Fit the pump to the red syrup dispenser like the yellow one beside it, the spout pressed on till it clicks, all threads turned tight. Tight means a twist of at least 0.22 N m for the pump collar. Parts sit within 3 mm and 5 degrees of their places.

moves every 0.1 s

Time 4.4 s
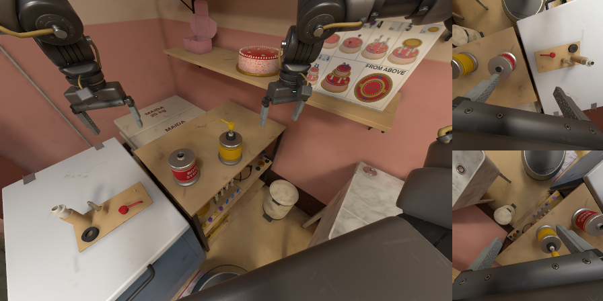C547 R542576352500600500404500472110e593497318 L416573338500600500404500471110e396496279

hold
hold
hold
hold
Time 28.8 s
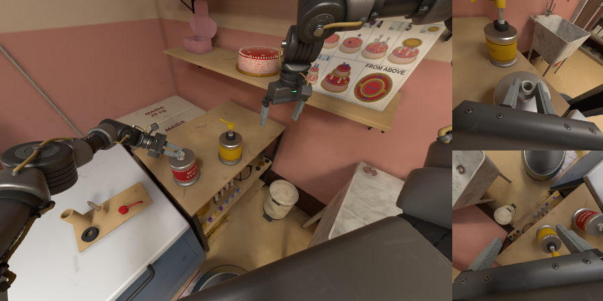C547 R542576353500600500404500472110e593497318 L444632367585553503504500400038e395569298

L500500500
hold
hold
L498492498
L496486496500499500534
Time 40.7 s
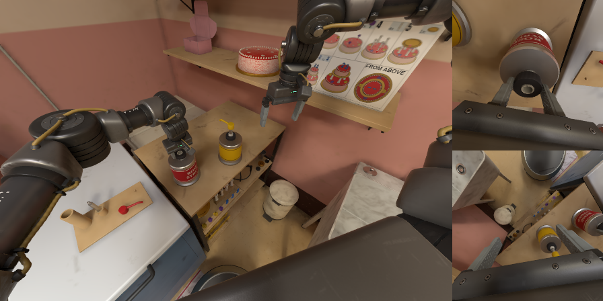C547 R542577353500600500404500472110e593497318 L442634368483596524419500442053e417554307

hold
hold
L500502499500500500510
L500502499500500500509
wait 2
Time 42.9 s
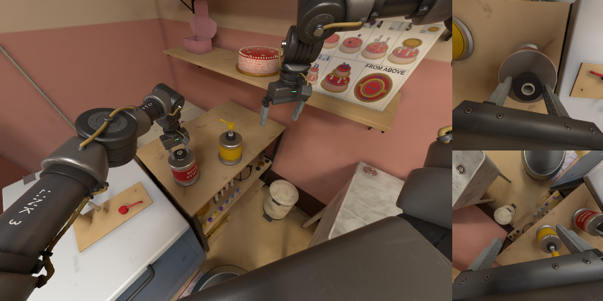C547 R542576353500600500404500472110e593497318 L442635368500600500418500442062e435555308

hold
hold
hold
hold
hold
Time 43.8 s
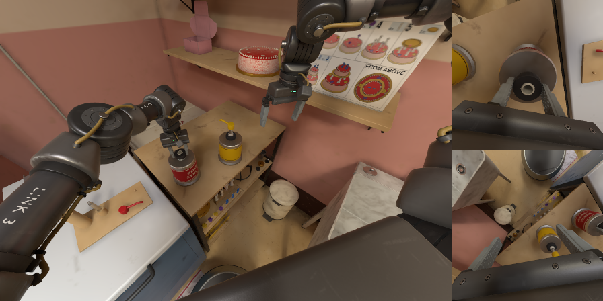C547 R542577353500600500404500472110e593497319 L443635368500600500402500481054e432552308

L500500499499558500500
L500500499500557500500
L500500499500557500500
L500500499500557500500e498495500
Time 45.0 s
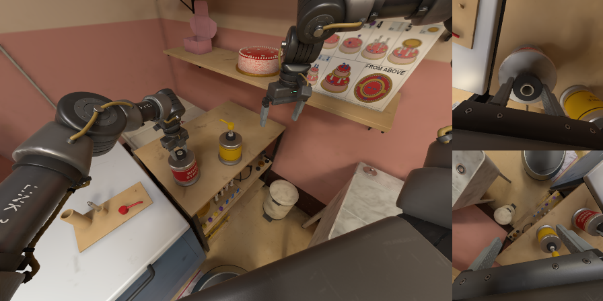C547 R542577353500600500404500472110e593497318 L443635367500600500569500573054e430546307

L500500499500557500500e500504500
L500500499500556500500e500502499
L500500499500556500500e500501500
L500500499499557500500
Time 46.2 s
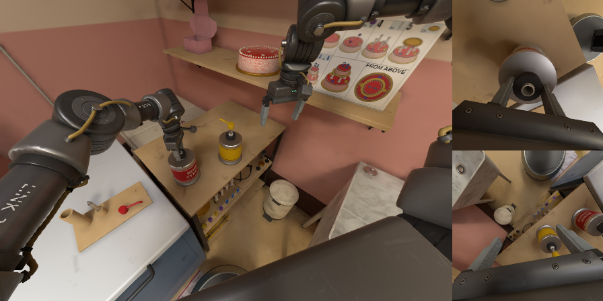C547 R542576353500600500404500472110e593497318 L443635368500600500488500401054e430545307

L500500499500553500500
L500500499500534500500
L500500499500512500508
L500500499500502500500
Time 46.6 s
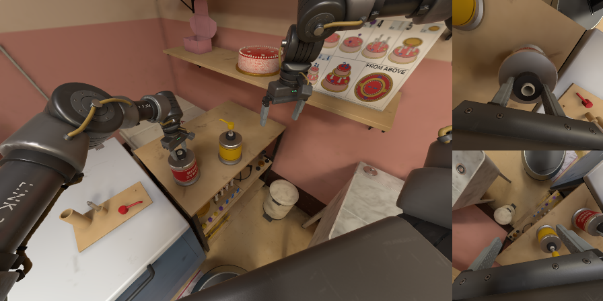C547 R542576353500600500404500472110e593497318 L443635368500600500449500414054e430542307

hold
hold
hold
hold
L500500501500475500500
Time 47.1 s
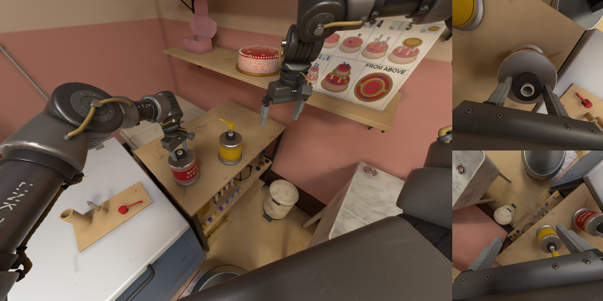C547 R542576353500600500404500472110e593497318 L443635367500600500449500414062e430542307

L500500501500450500500
L499500500500439500500
L499500499500439500500
L500499500500439500500
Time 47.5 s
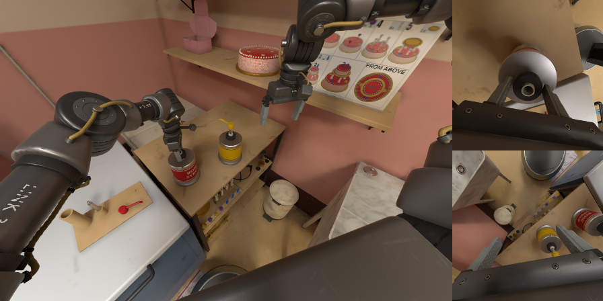C547 R542576353500600500404500472110e593497318 L442635368500600500515500401062e430547308

L500500500499438500500
L500500499499439500500
L500500499500440501500e502503500
L500500500500439501500e500497500
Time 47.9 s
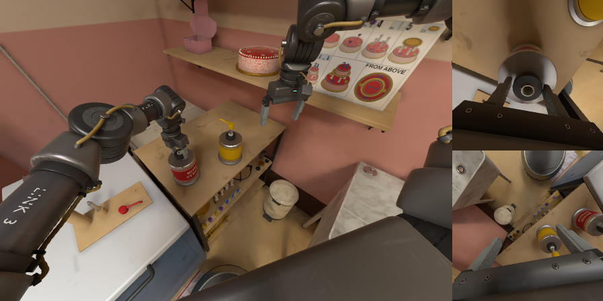C547 R542576353500600500404500472110e593497318 L443635367500600500592500461062e432552308

L499499500500439500500e499498499
L500500499500438500500e500501500
L500500500500439500500e500501500
L501500500500440500500e500501500
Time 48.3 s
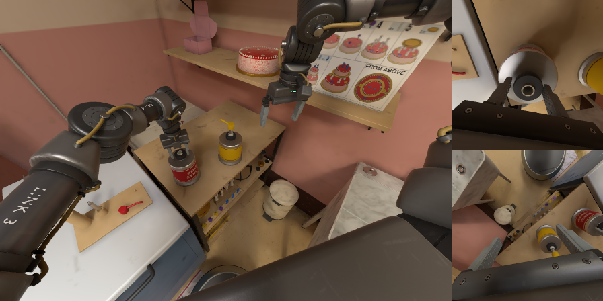C547 R542576353500600500404500472110e593497318 L443635367500600500592500538062e432552308

L500499500500439500500e499500499
L500500500500438501500e501499500
L499500500500438501500e502500501
L500500500500438500500e500499499
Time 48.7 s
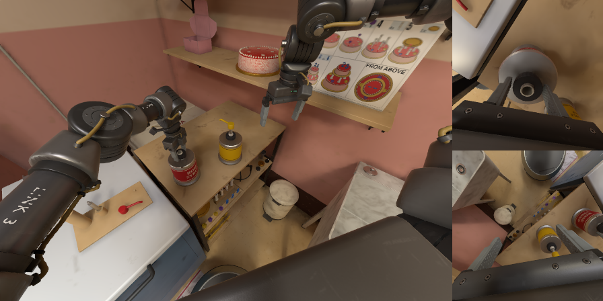C547 R542576353500600500404500472110e593497318 L443635368500600500529500596062e432551308

L500500499500438500500e499499500
L500500499500439500500e499500499
L500500500500443500490e500500500
L500500500500464500500
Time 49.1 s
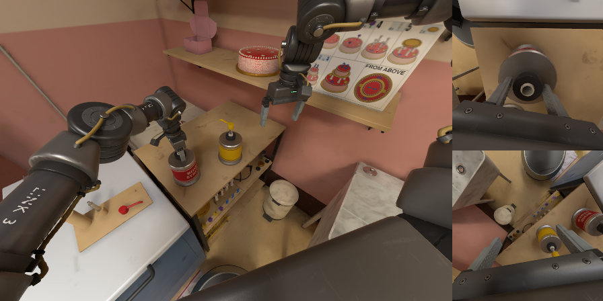C547 R542576353500600500404500472110e593497318 L443636368500600500436500577058e432551308

L500499500500486500500
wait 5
L500498500
hold
hold
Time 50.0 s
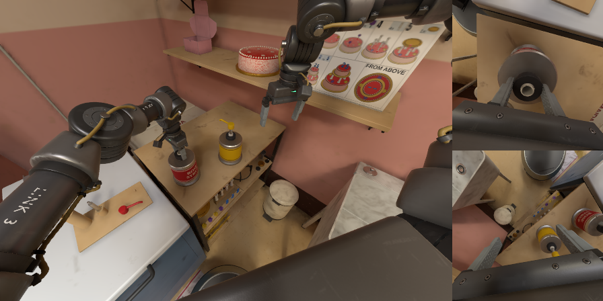C547 R542576353500600500404500472110e593497318 L443636367500600500427500568054e432552308

L500498500500524500500
L500498500500547500500
L500498500500556500500
L500498499500557500500
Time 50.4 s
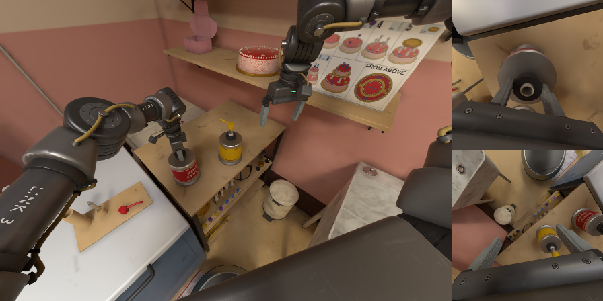C547 R542576353500600500404500472110e593497318 L443636368500600500472500596054e431548308

L500498499500557500500e497493500
L500498499500557500500e499500500
L500498499500557500500e500501500
L500498499500558500500e500499500
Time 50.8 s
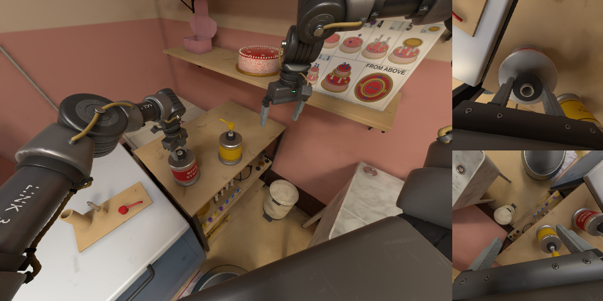C547 R542576352500600500404500472110e593497318 L443636367500600500543500590054e431547307

L500498499500558500500e500499500
L500498499500557499500e499499499
L500498499500557500500e499499500
L500498499500557500500e501499499
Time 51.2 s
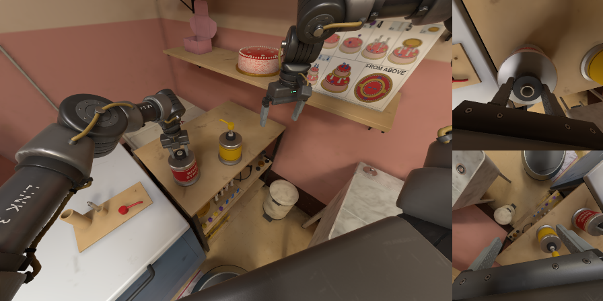C547 R542577352500600500404500472110e593497318 L443636367500600500598500517054e430547307

L500498499500556500500e501500499
L500498499500558500500e500499500
L500498499500558500500e499497500
L500498499500557500500e499497500
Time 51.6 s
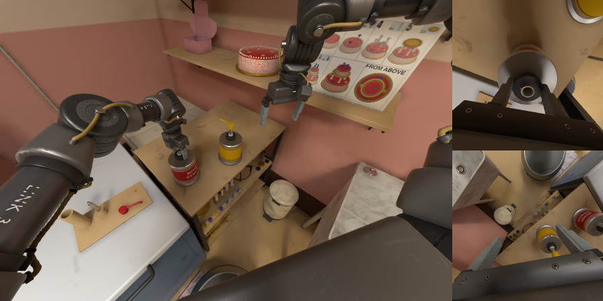C547 R542576352500600500404500472110e593497318 L443636367500600500579500439054e430547307

L500498499500557500500e499498500
L500498499500557500500e500502500
L500498499500557500500
L500498499499556500500
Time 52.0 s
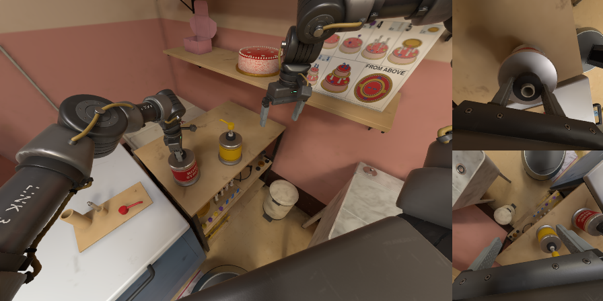C547 R542577352500600500404500472110e593497318 L443636367500600500508500400054e430547307

L500498499499551500500
L499498499500542500509
L499498499500525500500
hold
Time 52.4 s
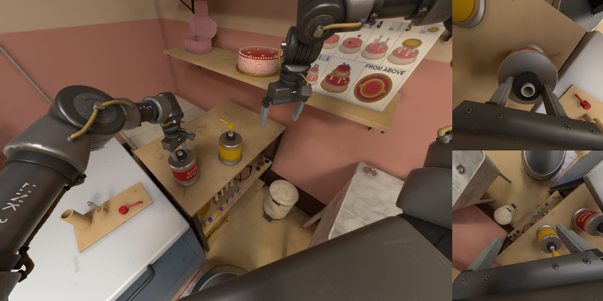C547 R542577352500600500404500472110e593497318 L442636367500600500450500413063e430543307

hold
hold
hold
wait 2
L501501500
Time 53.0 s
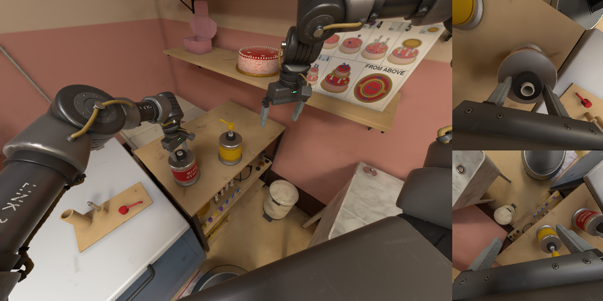C547 R542577353500600500404500472110e593497318 L442636367500600500450500414063e430542307

hold
L500501500
hold
hold
L500500500500476500500
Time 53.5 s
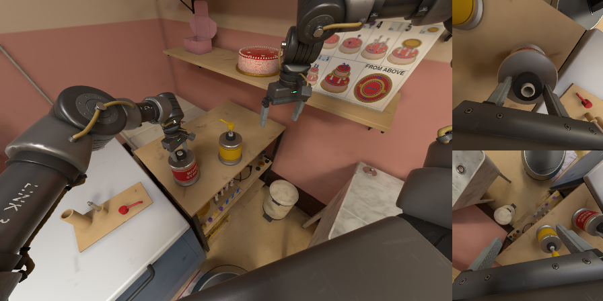C547 R542577353500600500404500472110e593497318 L443636368500600500450500414063e431543307

L500500499500451500500
L500500499500440500500
L499499500500438500500
L499500500500438500500
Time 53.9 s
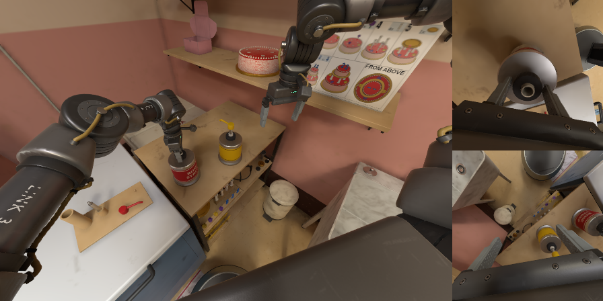C547 R542577353500600500404500472110e593497318 L443636368500600500527500404063e431548308

L500500500500440500500
L500500499500439500500
L500500499500438501500e503505500
L500500500500438501500e502500500
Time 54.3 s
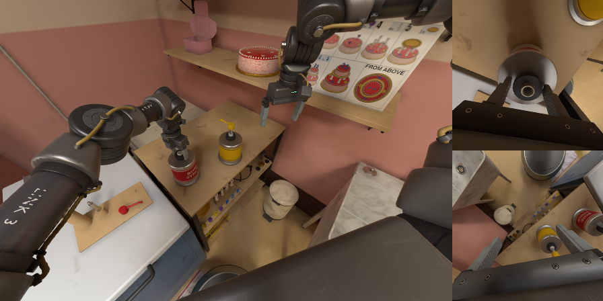C547 R542577353500600500404500472110e593497318 L442636367500600500592500460063e432552308

L500500500500439500500e500500500
L500499500500439500500e500498500
L500500500500439500500e500499500
L500500500500439500500e500501500
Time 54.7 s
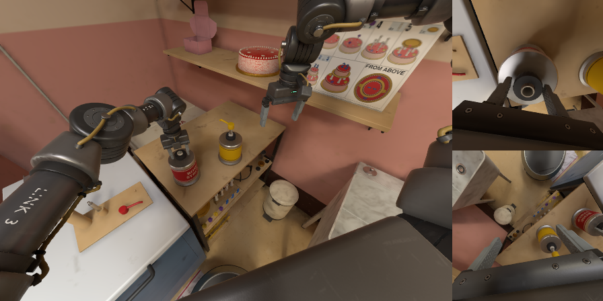C547 R542577353500600500404500472110e593497318 L443636368500600500588500547063e432552308

L500500500500438500500e500501500
L500499500500439500500e500500499
L500499499500439500500e500501500
L500500499500439500500e499501500
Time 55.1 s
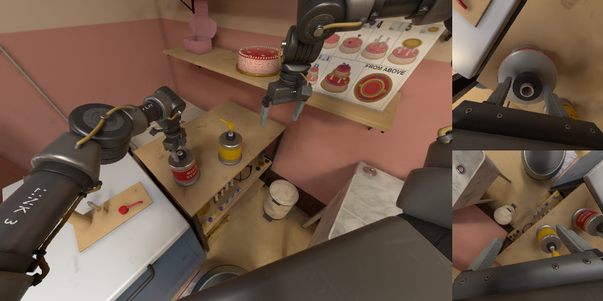C547 R542577353500600500404500472110e593497318 L443636368500600500518500598063e432553308

L500500499500439500500e499500500
L500500500499439500500e502498500
L499500500500443500489e500498500
L500501499500464500500e498500500
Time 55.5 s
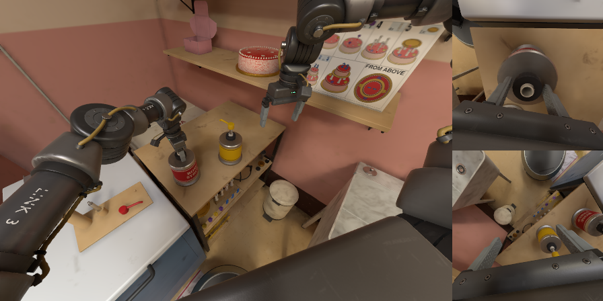C547 R542577352500600500404500472110e593497319 L443637367500600500436500576063e432553308

L500499500500487500500
hold
hold
hold
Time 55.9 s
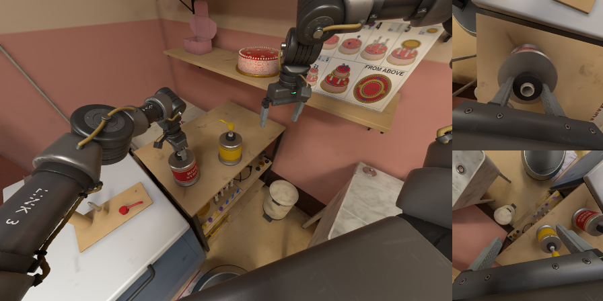C547 R542577353500600500404500472110e593497319 L443637368500600500427500568054e432553308

L500501499500523500500
L500501499500547500500
L500501499500557500500
L500501499499558500500
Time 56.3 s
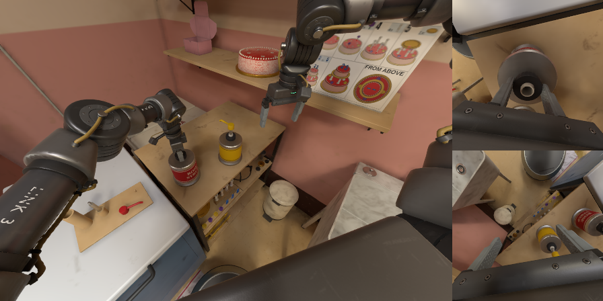C547 R542577353500600500404500472110e593497319 L443637368500600500472500596054e431549308

L500501499499557500500e501495500
L500501499500558500500e499499499
L500501499500557500500e499501500
L500501499500558500500e500503500
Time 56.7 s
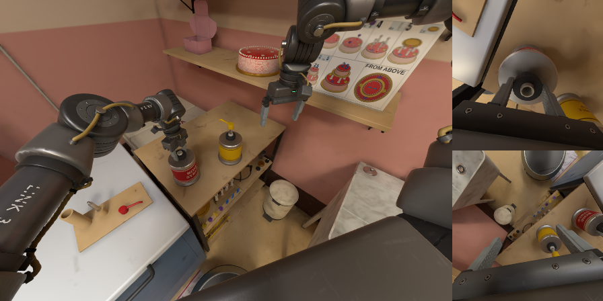C547 R542576353500600500404500472110e593497318 L442636368500600500543500590053e430547308

L500501499500557500500e500502500
L500501499500557500500e500501499
L500501499500558500500e499500500
L500501499500557500500e499501500
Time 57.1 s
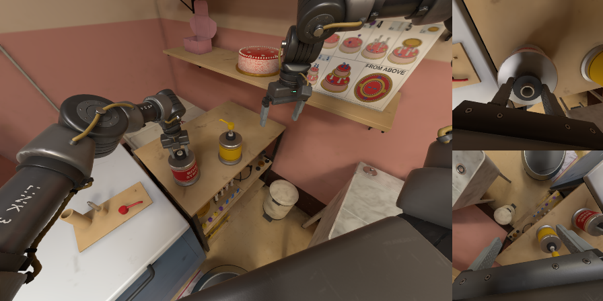C547 R542576353500600500404500472110e593497318 L443636368500600500598500518053e430547308

L500501499500558500500e500501499
L500501499499558500500e502501501
L500501499499557500500e502500501
L500501499500556500500e499500499
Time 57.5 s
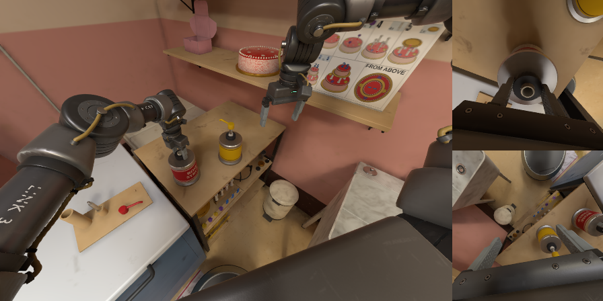C547 R542576353500600500404500472110e593497318 L443636368499600500579500439053e431547308

L500501499500557499500e498500499
L500501499500558499500e499501499
L500501499500558500500e500500499
L500501499500556500500
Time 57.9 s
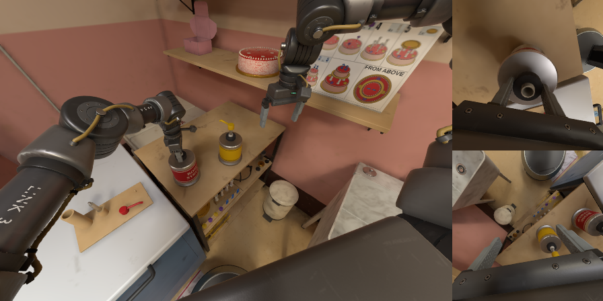C547 R542577353500600500404500472110e593498319 L443637368500600500518500402053e430548308

L500500499499551500500
L500500499499543500509
L500500499500526500500
hold
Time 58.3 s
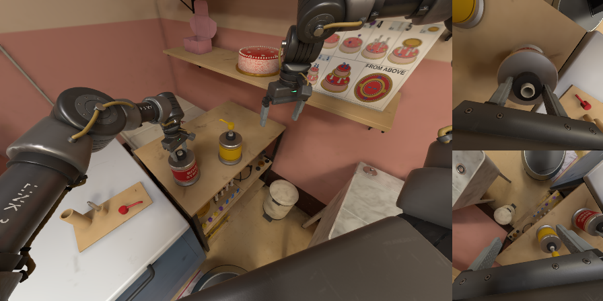C547 R542576353500600500404500472110e593497318 L443636367500600500452500412059e430544307

hold
hold
hold
L500500500500475500500
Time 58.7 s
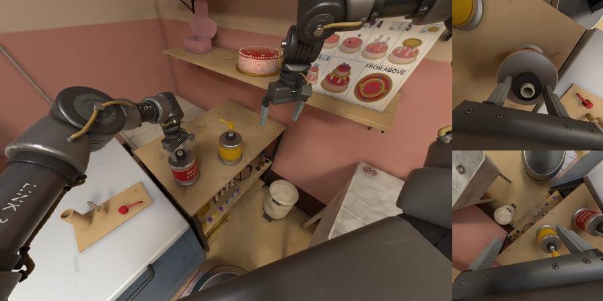C547 R542576353500600500404500472110e593497318 L443636367500600500452500412063e430543307

L500500500500450500500
L499500500500439500500
L499500500500439500500
L500500500500439500500
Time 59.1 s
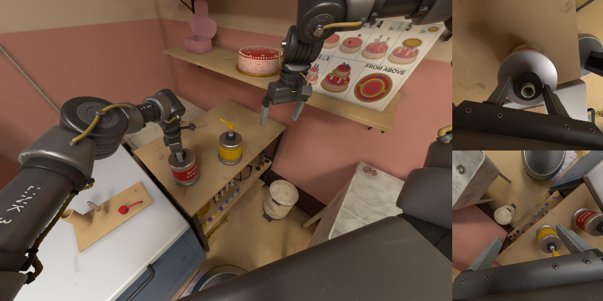C547 R542576353500600500404500472110e593497318 L442636368500600500537500407063e430549308

L500500500500439500500
L500500499500440500500e506510500
Re500500500 L500500499499440500500e505504500
L500500500499439500500e503500500
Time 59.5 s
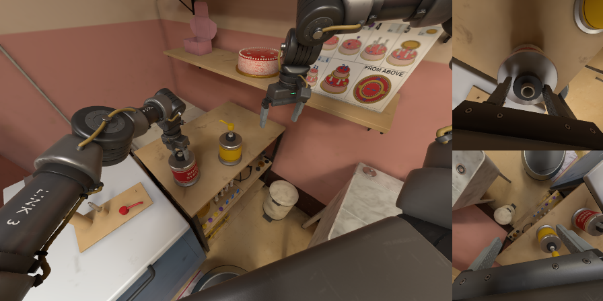C547 R542578353500600500404500472110e593497319 L442638368500600500592500460063e432554308

L500501499500438501500e499501500
L500498501500438501500e500497500
L500500500500439500500e500499500
L500499500500440500500e501500500
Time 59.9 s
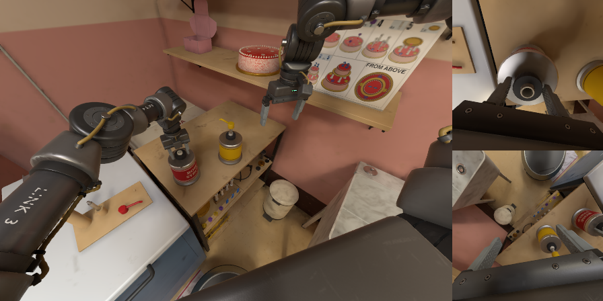C547 R542576353500600500404500472110e593496318 L443636368500600500588500547063e432552308

L500500499500439500500e499500499
L500501499500439500500e499502500
L500500500500439500500e500501500
L500500500500439500500e500501500
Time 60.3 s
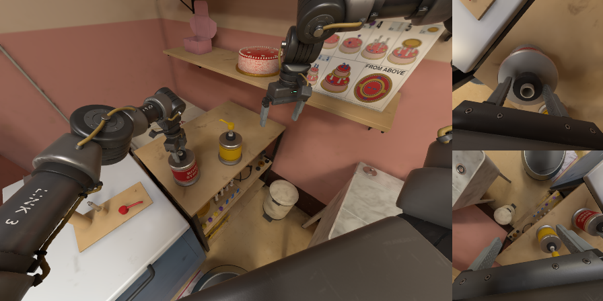C547 R542577353500600500404500472110e593497318 L443637368500600500507500600063e432553308

L500499500500439500500e500500500
L500499499500439500500e500500500
L500500499500442500500e500499500
L499501500499455500500e502499500
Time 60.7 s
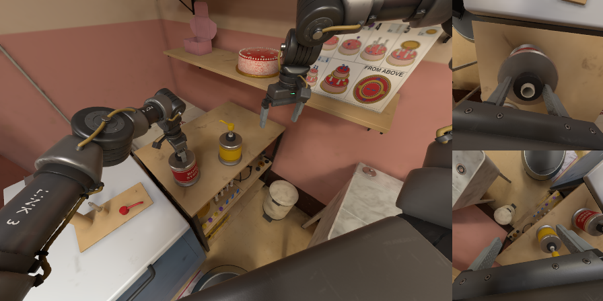C547 R542578353500600500404500472110e593497319 L443638367500600500436500576063e432554308

L499500500499470500489
L500499500500486500500
L501499500501495500500
L500500499
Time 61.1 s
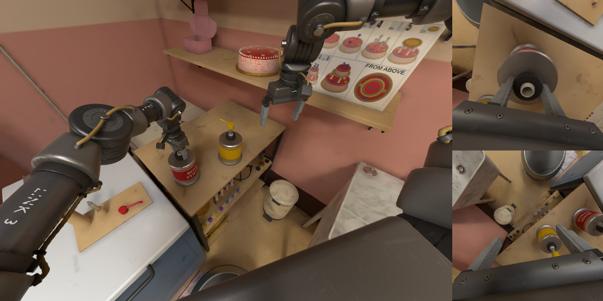C547 R542576353500600500404500472110e593497318 L443636368500600500417500555054e432552308

hold
hold
L500500499500523500500
L500500499500547500500e496489500
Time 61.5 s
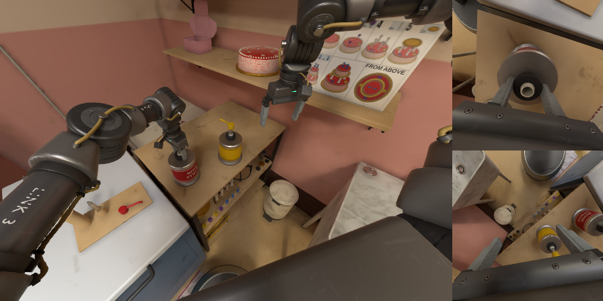C547 R542576353500600500404500472110e593497318 L443636368500600500430500572054e431552308

L500501499500557500500
L500501499500558500500
L500501499500557500500e498496499
L500501499500557501500e500501500
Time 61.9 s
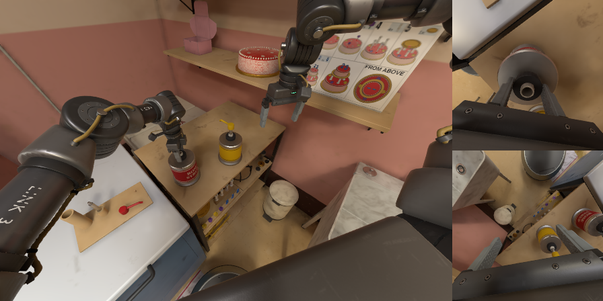C547 R542577353500600500404500472110e593497319 L443637368500600500497500600054e430548308

L500501499500558501500e501500500
L500501499500558500500e500499500
L500501499500558500500e500503500
L500501499500556500500
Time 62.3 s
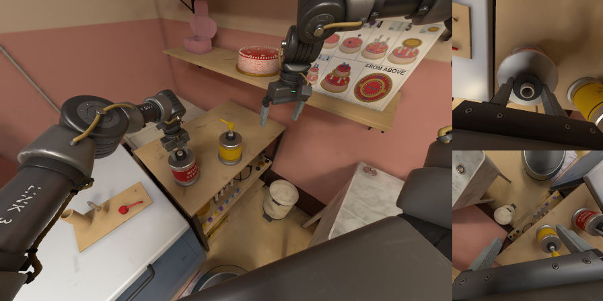C547 R542576353500600500404500472110e593497318 L443637368500600500579500561054e430548308

L500500499500556500500e500500499
L500500499500558500500e501502499
L500501499499558500500
L500501499500557500500e500501499
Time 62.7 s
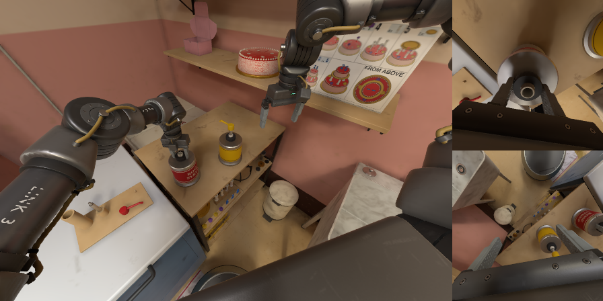C547 R542578353500600500404500472110e593498319 L443638368500600500598500482054e431549308

L500500499500557500500e499503499
L500500499499556500500e501502501
L500500499499557500500e502500501
L500500499500558500500e500500499
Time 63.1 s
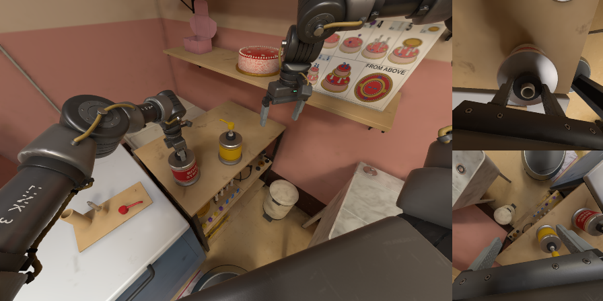C547 R542576353500600500404500472110e593497318 L443637367499600500561500421054e431548308

L500500499500557499500e498501500
L500500499500557499500e499500499
Re500500500 L500500499500554500500
L500500499500548500500
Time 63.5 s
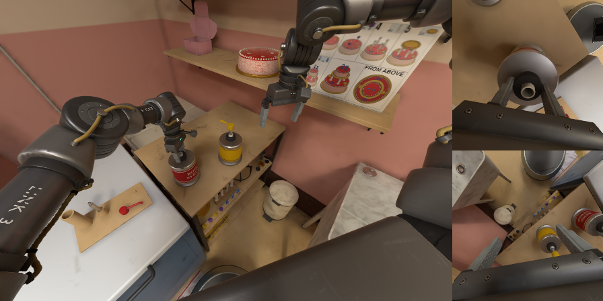C547 R542578353500600500404500472110e593497319 L443638367500600500484500401054e430548308

L500500499500531500500
L501500499499512500490
L500500499500502500490
L500499499500500500490
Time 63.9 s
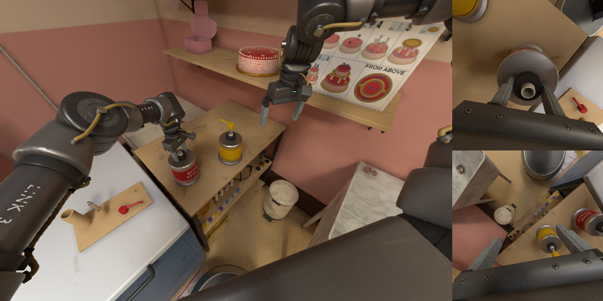C547 R542576353500600500404500472110e593497318 L442637368500600500458500409053e430546308

hold
L500500499
L500501499500501500500
L500502499500502500500
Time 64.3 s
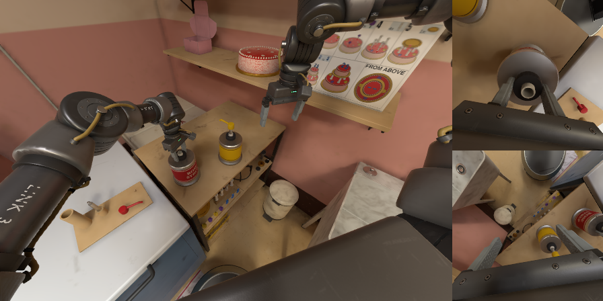C547 R542576353500600500404500472110e593497318 L442637368500600500458500409053e430546308

L500503499500504500500
L500503499500506500500
hold
hold
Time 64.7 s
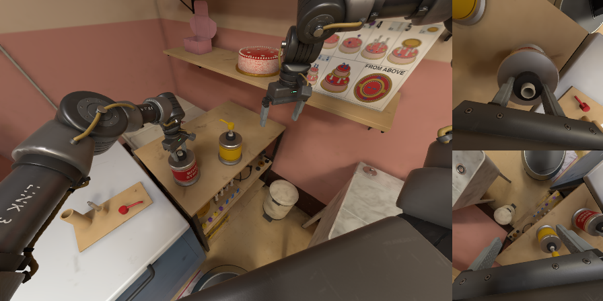C547 R542577353500600500404500472110e593497319 L442637368500600500455500411053e430546308

L500503499499502500513
hold
hold
hold
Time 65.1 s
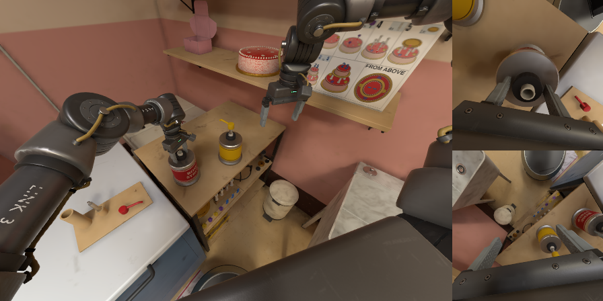C547 R542576353500600500404500472110e593497318 L442638367500600500454499411066e431546308

L500499500
L500492499
L499483499
L494471497
